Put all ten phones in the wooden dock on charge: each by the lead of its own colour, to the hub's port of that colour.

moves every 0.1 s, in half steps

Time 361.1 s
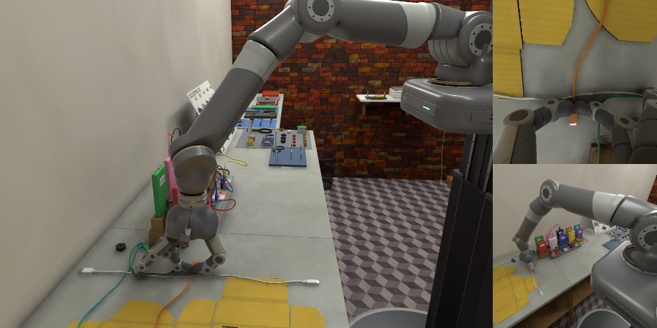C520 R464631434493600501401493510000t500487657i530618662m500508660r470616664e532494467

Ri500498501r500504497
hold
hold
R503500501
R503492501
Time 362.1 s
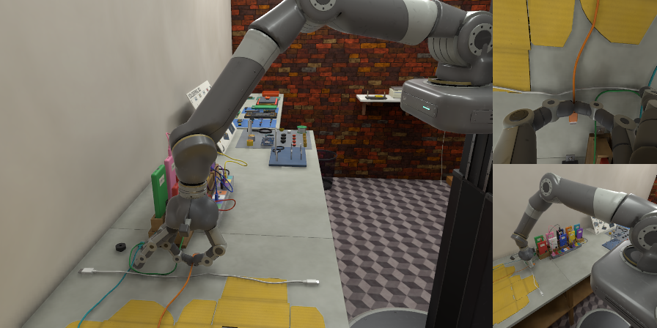C520 R465625434493600501401493510000t500487657i530614665m500508661r470619662e533488468

Ri500497502
Rr500496503
Rr500498502
Rt500506499i500502499r500502498
Rt500515493i500512491r500508493
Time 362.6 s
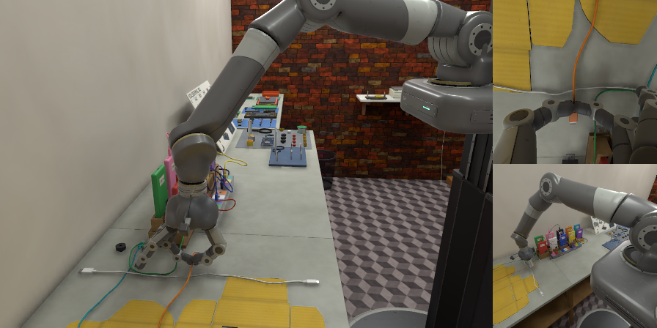C520 R465625434493600501401493511000t500487657i530612667m500508661r470616664e533488468

Rt500516491
Rt500516491i500512490r500508493
Rt500516491
Rt500516490
Rt500516490
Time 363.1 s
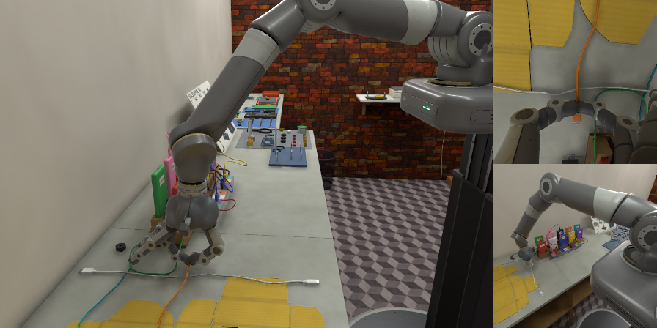C520 R465625434493600501401493511000t500494658i530626656m500513662r470625656e533488468

Rt500516490
Rt500516490
Rm500487495
hold
hold
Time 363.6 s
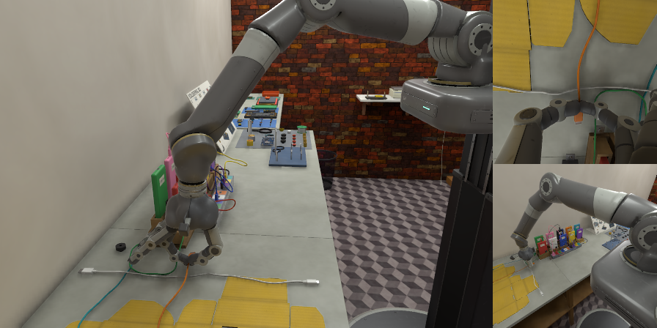C520 R465625434493600501401493511000t500497659i530626656m500516663r470626656e533488468

hold
hold
hold
hold
hold
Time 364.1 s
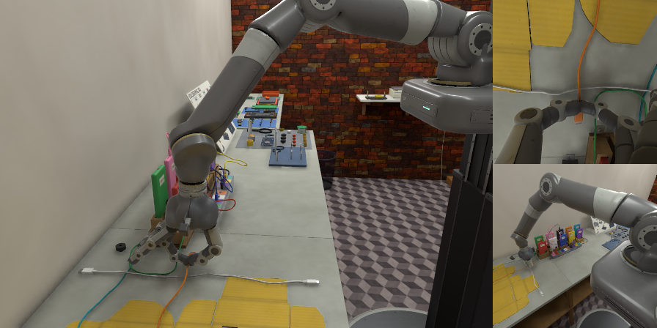C520 R465625434493600501401493511000t500498659i530626655m500516663r470626656e533488468

hold
hold
hold
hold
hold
